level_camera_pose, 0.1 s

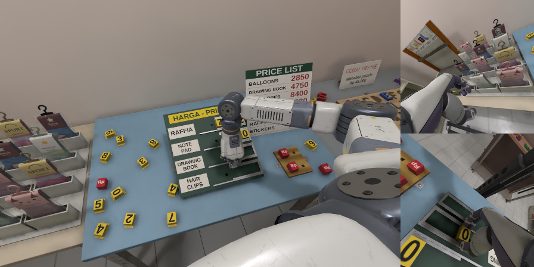R 115 621 427, -10 94 33, 23 34 -91, 30, tips 15 24 124, 24 68 126, 6 69 125, -10 43 56, -22 42 51. L -549 432 85, 0 100 0, 71 0 -70, 37, tips 15 -20 124, 24 -73 125, 6 -73 125, -10 -41 66, -21 -39 59. Base. Head -31 49. Camera 696, 0 76 65, 100 0 0
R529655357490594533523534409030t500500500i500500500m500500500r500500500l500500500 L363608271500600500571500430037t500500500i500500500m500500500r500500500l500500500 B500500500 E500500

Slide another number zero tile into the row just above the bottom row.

R537655359490594533523534409014t502515497i499492498m500494498l501499501 L363608271499600500571500430037r500500499l500500499
